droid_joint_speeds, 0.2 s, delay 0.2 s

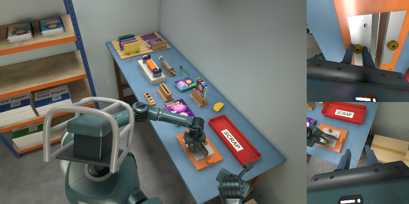R joints 49 72 -31 129 -111 78 35, 459 -277 1058, 63 18 -76, 26 -97 -1, 40. L joints 78 4 -88 58 -101 85 111, 547 4 860, 0 0 -100, 84 -54 0, 25. Torso joints 385. Base. Camera -51 -375 1898, 45 55 -71, 78 -63 0

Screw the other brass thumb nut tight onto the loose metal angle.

[0.00, 0.00, 0.00, 0.00, 0.00, 0.00, 0.00, 0.63, 0.04, -0.02, -0.07, -0.05, 0.08, -0.04, -2.20, 1.00, 0.000, 0.000, 0.000, 0.00]
